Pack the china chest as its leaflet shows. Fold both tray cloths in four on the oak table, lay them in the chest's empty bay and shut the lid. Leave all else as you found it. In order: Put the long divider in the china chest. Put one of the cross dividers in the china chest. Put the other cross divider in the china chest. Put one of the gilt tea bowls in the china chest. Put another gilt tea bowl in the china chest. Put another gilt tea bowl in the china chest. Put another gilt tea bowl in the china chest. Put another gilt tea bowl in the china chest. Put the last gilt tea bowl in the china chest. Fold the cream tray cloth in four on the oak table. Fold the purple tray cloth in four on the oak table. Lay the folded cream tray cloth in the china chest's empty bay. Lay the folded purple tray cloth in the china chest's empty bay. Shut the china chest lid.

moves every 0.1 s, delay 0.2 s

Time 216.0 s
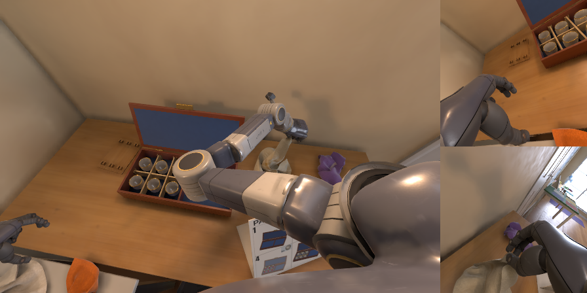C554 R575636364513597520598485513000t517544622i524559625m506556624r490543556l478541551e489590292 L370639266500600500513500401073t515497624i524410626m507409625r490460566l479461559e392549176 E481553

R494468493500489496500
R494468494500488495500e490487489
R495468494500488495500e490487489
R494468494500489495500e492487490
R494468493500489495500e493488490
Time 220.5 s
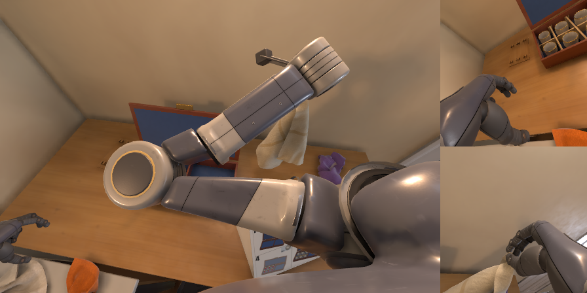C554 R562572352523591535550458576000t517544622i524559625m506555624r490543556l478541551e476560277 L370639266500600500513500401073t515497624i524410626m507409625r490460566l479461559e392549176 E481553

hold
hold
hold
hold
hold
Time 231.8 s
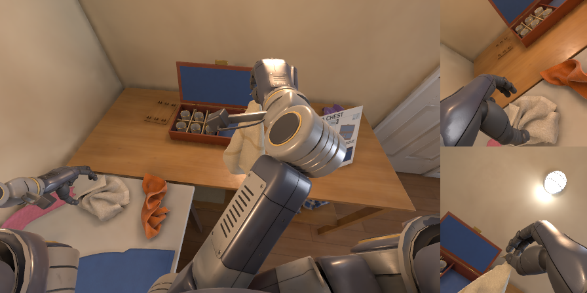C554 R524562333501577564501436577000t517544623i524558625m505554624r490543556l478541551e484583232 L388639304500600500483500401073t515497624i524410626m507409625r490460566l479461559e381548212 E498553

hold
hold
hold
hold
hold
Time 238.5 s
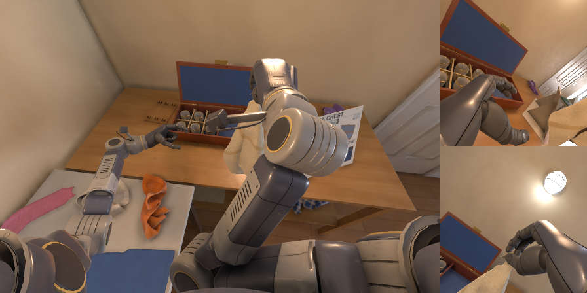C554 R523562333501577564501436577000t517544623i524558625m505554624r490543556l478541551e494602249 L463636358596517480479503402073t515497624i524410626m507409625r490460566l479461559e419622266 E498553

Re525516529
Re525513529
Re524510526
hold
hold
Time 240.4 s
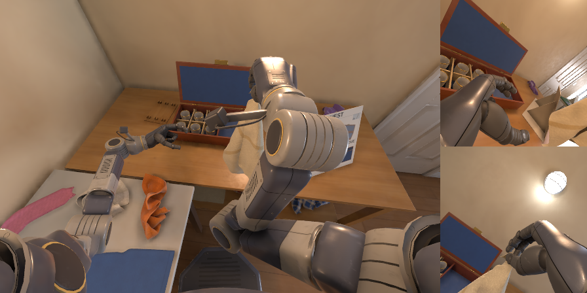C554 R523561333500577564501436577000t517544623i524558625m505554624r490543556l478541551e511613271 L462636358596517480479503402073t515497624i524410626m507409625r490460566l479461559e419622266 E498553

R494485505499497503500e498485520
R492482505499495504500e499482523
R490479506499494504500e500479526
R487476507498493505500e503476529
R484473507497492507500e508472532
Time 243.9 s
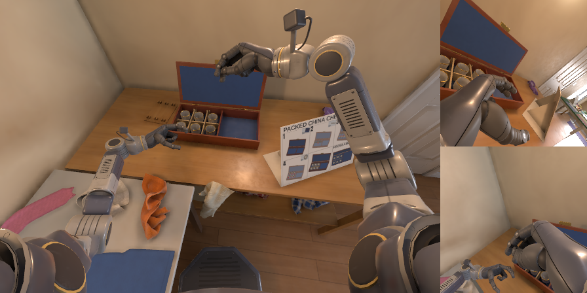C554 R503562348420559490474480594000t516562617i525552622m505545620r490544554l478542549e598592294 L462637357596517480479503402073t515497624i524410626m507409625r490460566l479461559e419622266 E498553

Rr500499502
Rt495482506m499508503
Ri502504502m499508503l500500501
Rr500500501
Rt495485505
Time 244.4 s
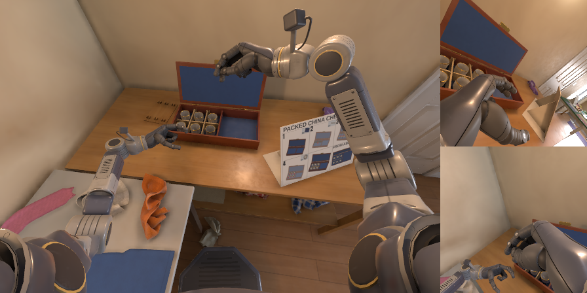C554 R502562348420559490474480594000t516560618i526552622m505547620r490541560l479540554e598592294 L462637357596517480479503402073t515497624i524410626m507409625r490460566l479461559e419622266 E498553

hold
Ri501502501
hold
hold
hold
hold
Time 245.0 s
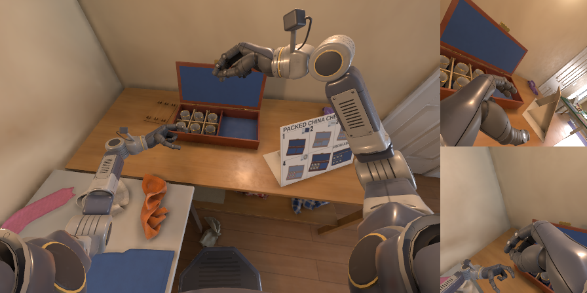C554 R502562348420559490474480594000t516554620i528555625m504549621r490541561l478540555e598592294 L462637357596517480479503402073t515497624i524410626m507409625r490460566l479461559e419622266 E498553

E496500
E479501
E451504
Rt496491503i499499500m499506503 E419507
E390509
E367511
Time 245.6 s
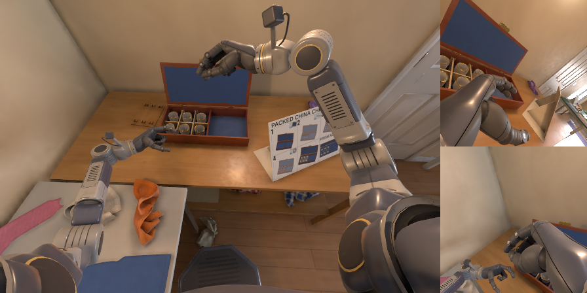C555 R488562347421559480462480590000t516552620i528556625m504549621r490541561l478540555e589591305 L447636352598517492491503400073t515497624i524410626m507409625r490460566l479461559e415622256 E491554

Rt496491502i500499499 E352513
E348513
Ri500500499 E353513
Ri499500500 E369511
E393509
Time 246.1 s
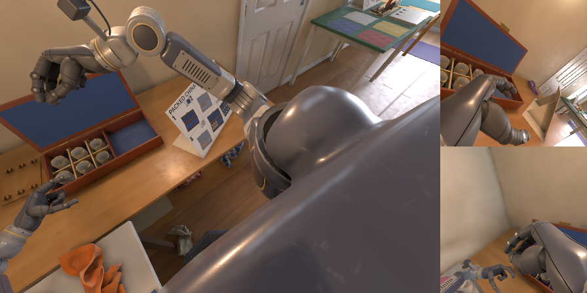C558 R411561306456559432411480540000t515550620i527554624m504551622r490541561l478540555e514590345 L378635281577517561562503421073t515497624i524410626m507409625r490460566l479461559e420621190 E448558

Rt499499500i498499500 E424506
Rt501501500m501499500
hold
Rt502501500m502498500
Rt502501500i499500500
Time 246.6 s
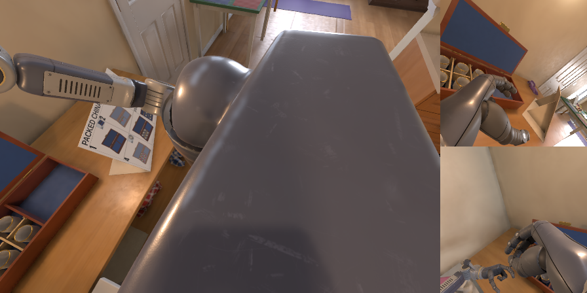C561 R386560256492559419402480495000t512543622i525554624m504555624r490541561l478540555e459589338 L368634219540517590591503459073t515497624i524410626m507409625r490460566l479461559e448620157 E421560

Ri499500501
hold
Rt500502501
R502500501t500508498i499496499m500496498
R504502505501500500500t502521491i497490496m499489495
R507504512502501499500t503523488i497489495m499488494
R512506520504503498500t502512494i498494497m500493496r500500501l501500501
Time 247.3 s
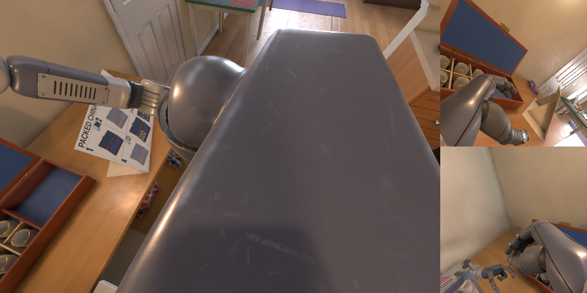C561 R386560255493559419402480494000t514545623i524554625m505554624r490541561l478540555e458589337 L368634217539517590592503460073t515497624i524410626m507409625r490460566l479461559e449620156 E420560

R516510527505504498500t500494501i500503500m502502500r500500502l500500502
R518512534506505498500t500483503i501508501m502509502r500501503
R520514537507505498500t499484503i501508501m501509502r500500503e529505513
R521515538507505498500t499485502i501508501m500509501l500500502e531505512
R521515538507505497500m501506500e531506509
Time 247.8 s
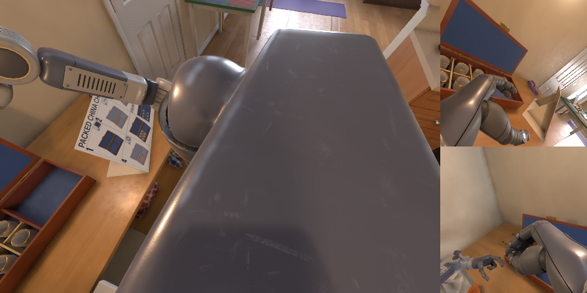C561 R392565267490565425401483498000t514544622i524555624m505554624r490541562l478540556e467592342 L368634217539517590592503460073t515497624i524410626m507409625r490460566l479461559e449620156 E420560

R521514538507505497500t501494500i500505500m501506500r500499501e529505507
R520514538507505497500t501495500i500505500m501505500r500499501e529505505
R520514538507505497500t501495500i499505500m500505500l501499501e529505504
R521514538507505497500t500495500i499505500m500505500r500500501
R521515537507505497500t501496500i499504500m500505500r500500501
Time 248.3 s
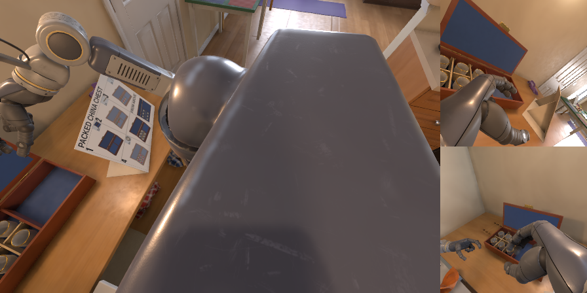C561 R403574289486575435401488507022t514528624i524565625m506565625r490541565l478540558e485596347 L368634217539517590592503460073t515497624i524410626m507409625r490460566l479461559e449620156 E420560

R520515537507505497500t501495500i500505500m501505500l500500501
R520515537507505497500t501496500i500504500m501504500
R521517535507506497500t500495500i500505500m500505500e527505496
R523521532506507495500e528506494
R525525529506509494500t500496500i500504500m500503500e527509490
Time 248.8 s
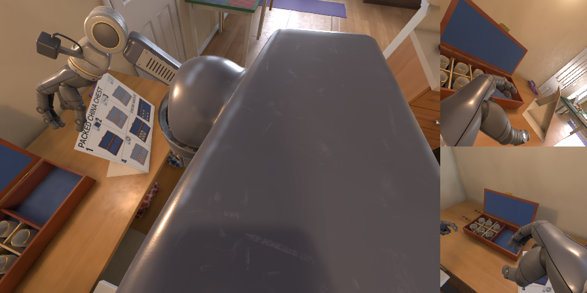C561 R414583311485583447402492515036t515522624i524572625m506573625r490540566l479539560e500600346 L368634217539517590592503460073t515497624i524410626m507409625r490460566l479461559e449620156 E420560

R526529525506511493500i500502500
R527531522505512493500t500497500i500503500m500502500
R528533521505513492500
R528534521505513492500t500497500i500502500m500503500e515521472
R527533521505512492500t500498500e502529465
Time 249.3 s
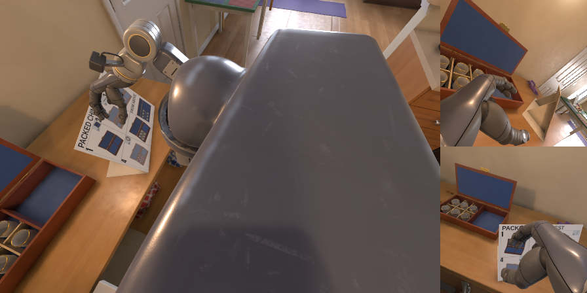C561 R427598328485590459406500533045t515517624i523577625m506577625r490540566l479539560e516607338 L368634217539517590592503460073t515497624i524410626m507409625r490460566l479461559e448620156 E420560

R527533521504513492500t500498500i500502500m500503500e491532459
R527534521504513492500e486530456
R528535521505513491500t500498500i500503500m500502500e483526455
R528534521505513491500e481522456
R528534522505513491500t500497500i500503500m500502500e479517458
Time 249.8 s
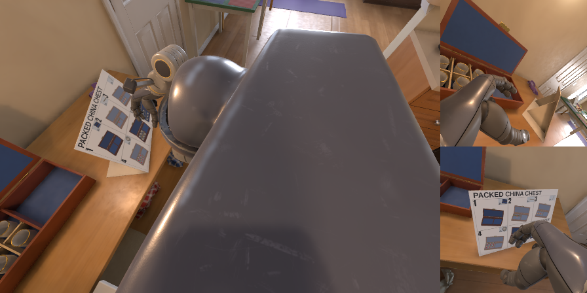C561 R442618340490594469418510556051t515514624i524580625m506581625r490540566l479539560e517623317 L368634217539517590592503460073t515497624i524410626m507409625r490460566l479461559e448620156 E420560

R527535522505513491500e479513461
R527535522505512492500t500497500i500502500m500503500e481509465
R527534522505512492500e484505469
R527533522505513492500t501498500i500502500e487503475
R524530519505511492500e491501481
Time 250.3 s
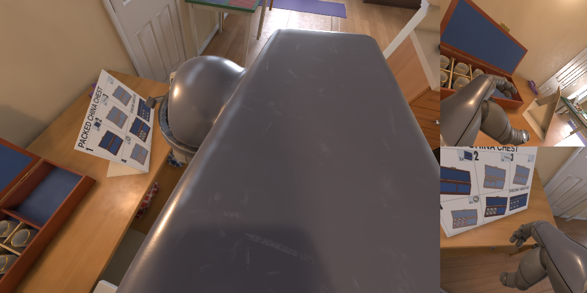C561 R458637353499598478436516575057t514511624i524583625m506583625r490540566l479539560e506631294 L368634217539517590592503460073t515497624i524410626m507409625r490460566l479461559e448620156 E420560

R519525516504509494500t500498500m500501500
R514517512503507496500t500499500
R509510507502504498500
hold
hold
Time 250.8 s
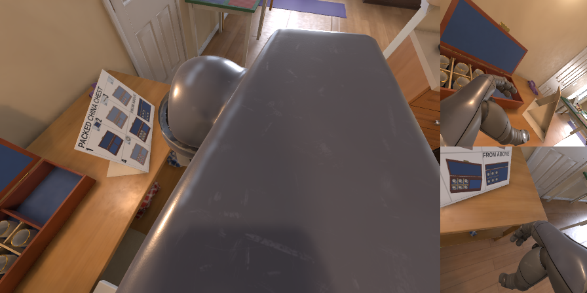C561 R470652362507598484454518587062t515508624i524585625m506585625r490540566l479539560e502632284 L368634217539517590592503460073t515497624i524410626m507409625r490460566l479461559e448620156 E420560

hold
hold
R501500500
R500500500
R500500499
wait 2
R501499500
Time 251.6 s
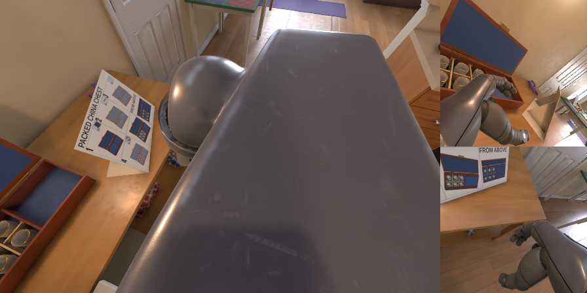C561 R470654363508599485455517588062t515508624i524585625m506585625r490540566l479539560e502632284 L368634217539517590592503460073t515497624i524410626m507409625r490460566l479461559e448620156 E420560

B499496500
B498488500
B496477500
B494466500
B492457500
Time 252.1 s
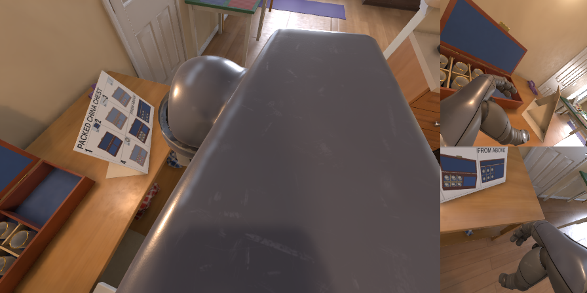C560 R470653364508599485455517588062t515508624i524585625m506585625r490540566l479539560e502632284 L368635218539517591592503460073t515497624i524410626m507409625r490460566l479461559e449620157 E420560

B491450500
B490444500
B489440500
B488439500
B489439500
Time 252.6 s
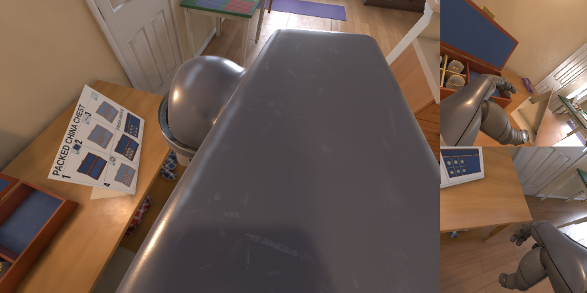C561 R470653363508599485455517588062t515508624i524585625m506585625r490540566l479539560e501632281 L368634217539517590592503460073t515497624i524410626m507409625r490460566l479461559e447620153 E420560

B489441500
B490444500
B491450500
B493458500
B494467500
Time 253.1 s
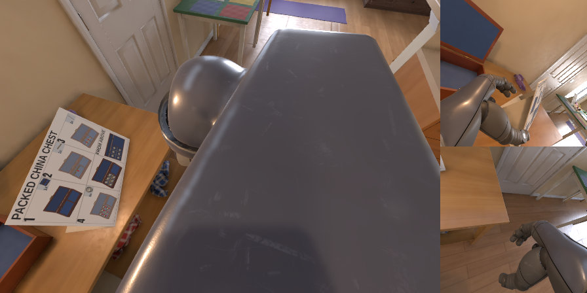C561 R470654363508598484455517588062t515508624i524585625m506585625r490540566l479539560e501632280 L368634217539517590592503460073t515497624i524410626m507409625r490460566l479461559e447620153 E420560

B495477500
B497487500
hold
hold
hold
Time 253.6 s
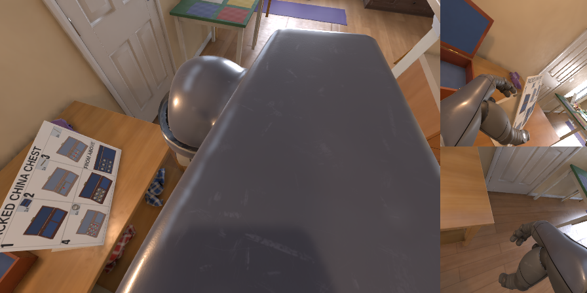C561 R470654362508598484455517588062t515508624i524585625m506585625r490540566l479539560e501632282 L368634217539517590592503460073t515497624i524410626m507409625r490460566l479461559e448620155 E420560

hold
hold
hold
R501500500 L501499500 E510501
E528502
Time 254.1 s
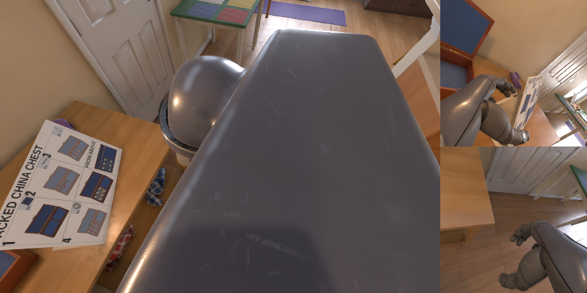C561 R470654363508599485455517588062t515508624i524585625m506585625r490540566l479539560e502632284 L368634217539517590592503460073t515497624i524410626m507409625r490460566l479461559e448620156 E420560

E554504
E581505
E606507
E628508
E646510
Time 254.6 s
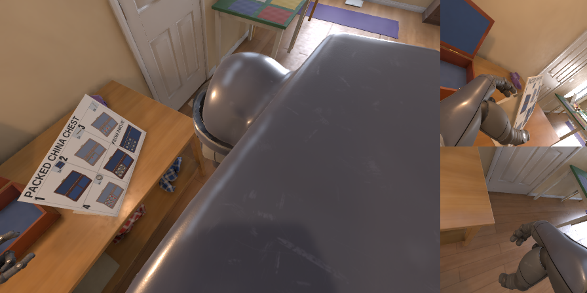C562 R504653367504599483479517596062t515508624i524585625m506585625r490540566l479539560e515632282 L369634252561517578578503438073t515497624i524410626m507409625r490460566l479461559e431619172 E435561

E660511
E669511
E671511
E668511
E660510
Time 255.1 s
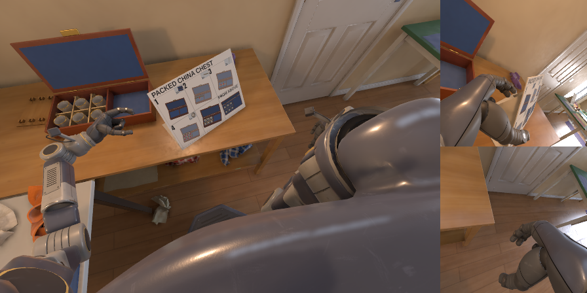C565 R605652321490599486557517580062t515508624i524585625m506585625r490540566l479539560e549631256 L429633345598517507506503400073t515497624i524410626m507409625r490460566l479461559e411618246 E483564

E647509
E629508
E607507
E581505
E552504
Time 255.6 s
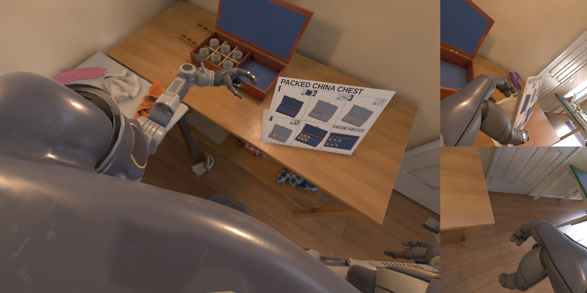C568 R638651217483599498598517512062t515508624i524585625m506585625r490540566l479539560e552630215 L536632363571517432431503428073t515497624i524410626m507409625r490460566l479461559e451617309 E530567

hold
hold
hold
hold
hold
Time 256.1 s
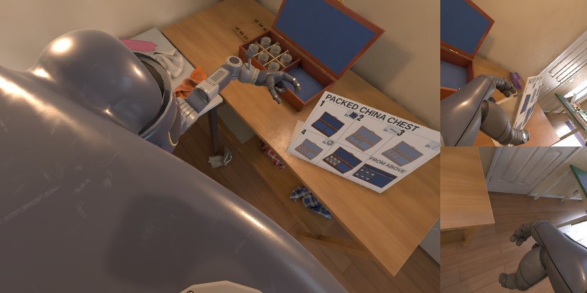C569 R631651186483599502598517489062t515508624i524585625m506585625r490540566l479539560e547630204 L566632352553517417416503446073t515497624i524410626m507409625r490460566l479461559e471617319 E544568

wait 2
L496500500502500501500m500501500
L492502500504499503500t500499500
L488504501506499505500t500494500i499502500m500503500r500500499l500500499
L483506502509499506500t500499500i499500500m500501500r500500501l501500500
L478507503512499508500t500495500i500503500m500503500r500500499
L476508503513498510500t500501500i500499500m500501500r500500501l500500501
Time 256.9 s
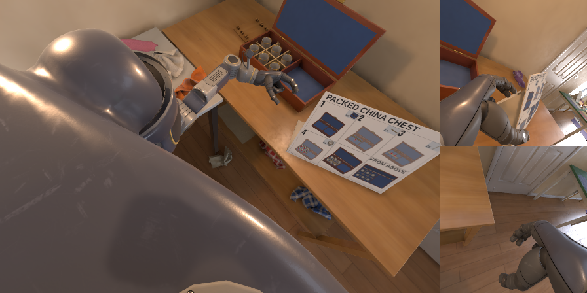C569 R630651186483599502598517488062t515508624i524585625m506585625r490540566l479539560e547630204 L563633352553524419416502446071t515496624i524410625m507410625r490460566l478461559e468618318 E544568

L476509503514498510500t500495500i500502500m500502500r500500499l500499500
L476509503514499510500t501500500i500502500r500500501
L475509503514499510500t500496500m500502500r500500499
L476510502514498510500t500501500i500502500r500500501e486502490
L476510502514498510500t500496500m500502500r500500499l500501500
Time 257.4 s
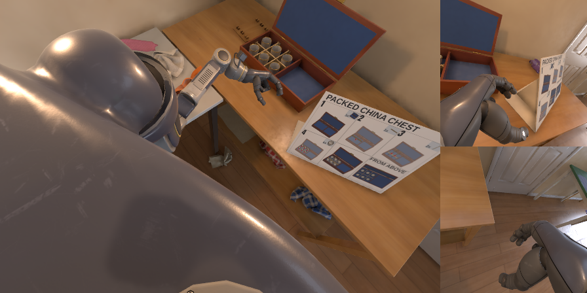C569 R630651186483599502598517488062t515508624i524585625m506585625r490540566l479539560e547630204 L551639355549552430418501443064t515491624i523412626m506413625r490460566l479461559e460620313 E544568

L476509503513499511500t499500500i500502500m500502500r500500501
L476510502513499511500t500496500r500500499
L476510502514498510500t499500500i500503500m500502500r500500501
L476511500513498510500t500496500i500501500m500502500r500499500
L476513498512497511500t500499500i500503500m500502500
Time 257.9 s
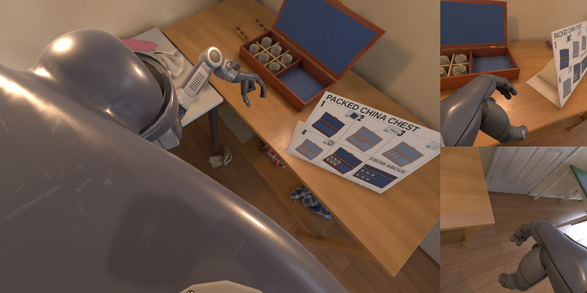C569 R631651186483599502598517488062t515508624i524585625m506585625r490540566l479539560e547630204 L537646357538577449420500441060t515490624i524415625m506415625r490460566l479461559e454622306 E544568

L476518493510496511500t501496500i500502500m500502500
L476523487508494511500t500499500i500503500m500503500
L476526482506491511500t500496500m500502500
L476528479504489510500t500499500i500503500m500503500r500501500
L476531476504488511500t500496500e565500440
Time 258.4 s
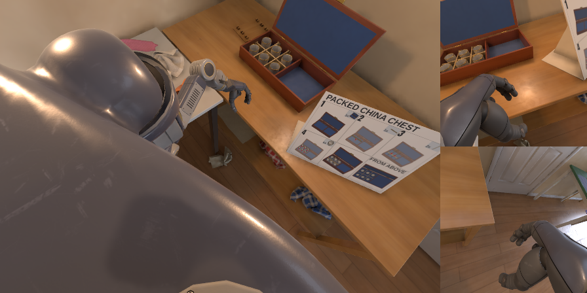C569 R631651186483599502598517488062t515508624i524585625m506585625r490540566l479539560e547630204 L523656356523592469425497434053t515486625i523418626m506418625r490459566l479461559e457627289 E544568

L476532475503489512500t500500499i500502500m500502500e560491446
L477532474502490511500t500496500i500502500m500502500e545486457
L480526481502491509500t500501500i500501500m500501500e533485468
L485518486501494507500m500501500
L490511491501496504500
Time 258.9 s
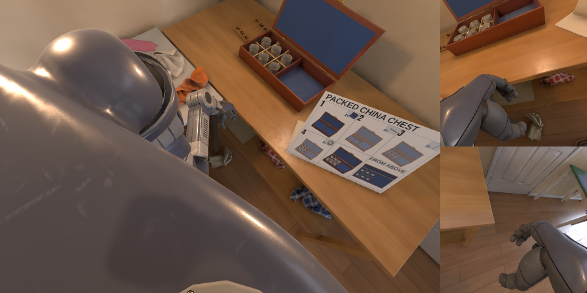C569 R630651186483599502598517488062t515508624i524585625m506585625r490540566l479539560e547630204 L510673344511597480442489419047t515483624i523421626m506421625r490460566l479461559e487626259 E544568

L495506495
hold
hold
hold
hold
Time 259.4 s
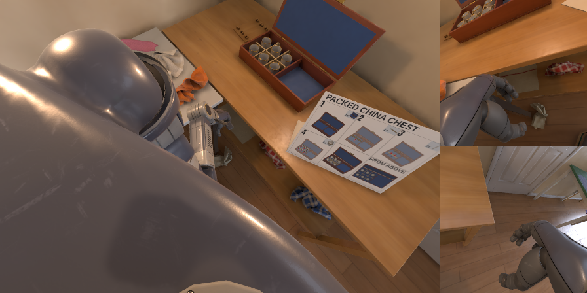C569 R631651186483599502598517488062t515508624i524585625m506585625r490540566l479539560e547630204 L505679340505598482449487415047t515484624i523422626m506422625r490460566l479461559e493622252 E544568

L499500500
L498500501
L497500501
hold
hold
hold
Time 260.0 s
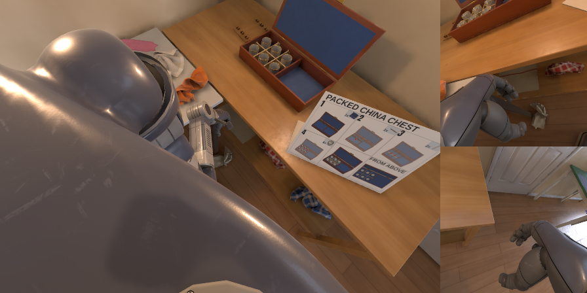C569 R631651186483599502598517488062t515508624i524585625m506585625r490540566l479539560e547630204 L505679340505598482449487415047t515484624i523422626m506422625r490460566l479461559e493622253 E544568

R499501499 L499501500
R499503500e500504500 L499503500e500505501
R499506500e501508499 L499507500e500509500
R499509500e501511499 L499510500e500511500
R499513499e500514500 L500513500e500514500
R499516499e500517500 L499516499e500517500
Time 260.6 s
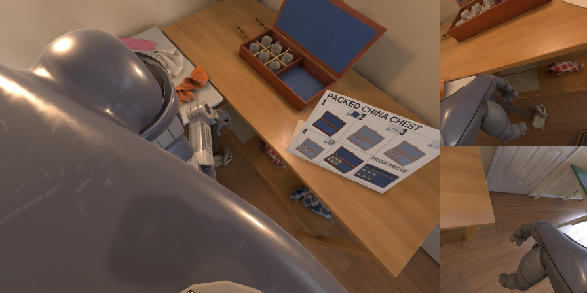C569 R631651186483599502598517488062t515508624i524585625m506585625r490540566l479539560e547629204 L505679340505598482449487415047t515484624i523422626m506422625r490460566l479461559e493622253 E544568

R499518500e500519500 L499518499e500519500
R499521500e499520501 L499521500e500520500
R498524500e498520502 L499524500e500520501
R498524499e498520502 L499524500e500520500
R499520499e500520500 L499521500e500520500
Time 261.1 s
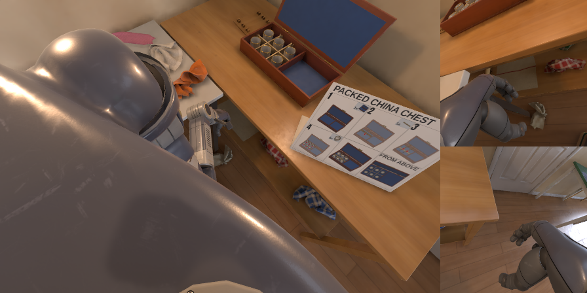C569 R631652186483599502598517488062t515508624i524585625m506585625r490540566l479539560e547629204 L505680340505598481449487415047t515484624i523422626m506422625r490460566l479461559e493621253 E544568

R499519500e501520500 L499520499e500520500
R499519500e500520500 L499519499e500520500
R499519500e500520499 L499519500e500520500
R499519499e501520500 L499520500e500520500
R499520499e500520500 L499520500e500520500
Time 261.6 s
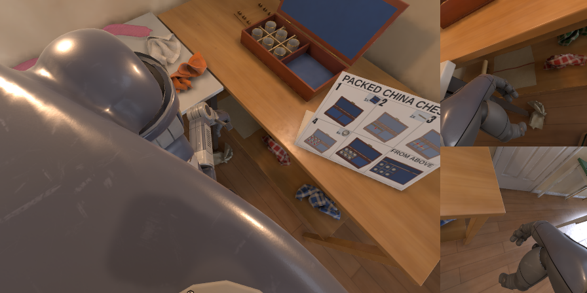C569 R630653186483599502598517488062t515508624i524585625m506585625r490540566l479539560e546629205 L505681340505598482448487415047t515484624i523422626m506422625r490460566l479461559e493621253 E544568

R499519500e500520499 L500519499e500520500
R499519499e500520500 L499520499e500520500
R500519500e501520500 L499519500e500520500
R499519500e501520500 L499518500e500520501
R499520500e500520500 L499520500e500520500
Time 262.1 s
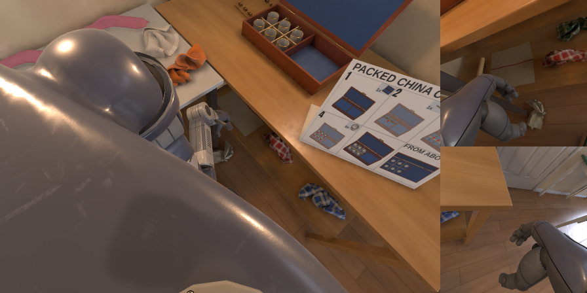C569 R631653186483599502598517488062t515508624i524585625m506585625r490540566l479539560e546629205 L505681340505598481448487415047t515484624i523422626m506422625r490460566l479461559e493621253 E544568

R499519499e500520500 L499520500e500520500
R499519499e500520500 L499519500e500520500
R499518500e500520500 L500519500e500520500
R499518500e500520500 L500519499e500520500
R499520500e500520500 L499520499e500520500
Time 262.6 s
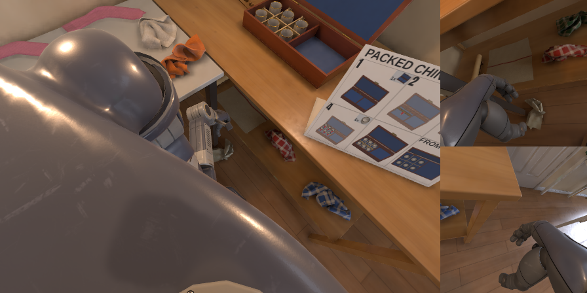C569 R631653186483599502598517488062t515508624i524585625m506585625r490540566l479539560e546629205 L505680340505598482449487415047t515484624i523422626m506422625r490460566l479461559e493621253 E544568

R499520499e500520500 L499520500e500520500
R499519499e500520500 L499520500e500520500
R499518500e501520499 L499519500e500520500
R499520500e500520500 L500520499e500520500
R499520500e500520500 L500519500e500520500
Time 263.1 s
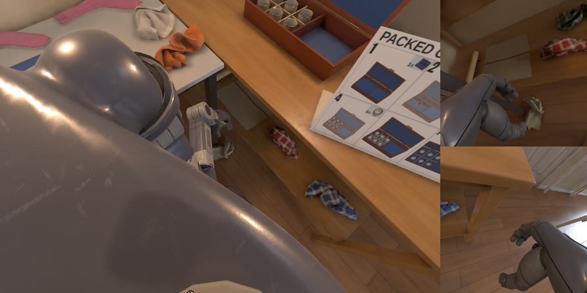C569 R631653186483599502598517488062t515508624i524585625m506585625r490540566l479539560e546629205 L505681340505598482449487415047t515484624i523422626m506422625r490460566l479461559e493621253 E544568

R499520500e500520500 L499520500e500520500
R500518499e501520500 L499519500e500520500
R500519500e501520500 L499520499e500520500
R499520500e500520500 L499520499e500520500
R499520499e500520500 L500520500e500520500
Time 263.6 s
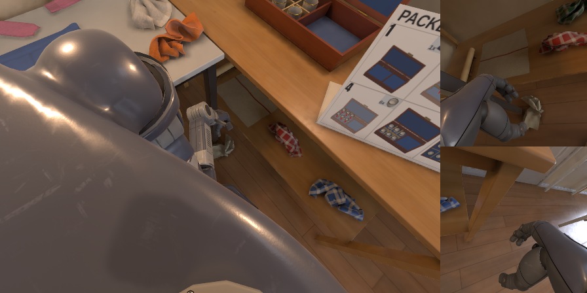C569 R631653186483599502598517488062t515508624i524585625m506585625r490540566l479539560e546629205 L505680340505598482449487415047t515484624i523422626m506422625r490460566l479461559e493621253 E544568

R499519500e500520500 L500519500e500520501
R499519500e500520500 L499520500e500520501
R499519500e500520499 L499519500e500520500
R499518500e501520499 L499519500e500520500
R499519499e501520500 L499519500e500520500
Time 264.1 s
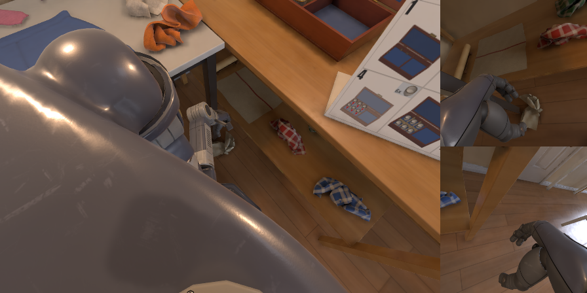C569 R631653186483599502598517488062t515508624i524585625m506585625r490540566l479539560e546629205 L505681340505598481449487415047t515484624i523422626m506422625r490460566l479461559e493621253 E544568

R500520500e500520500 L499520500e500520500
R500520500e500520500 L500519500e500520500
R499519499e500520500 L500519499e500520500
R499517500e501520499 L500518499e500520500
R499514500e502520498 L499515500e500520500
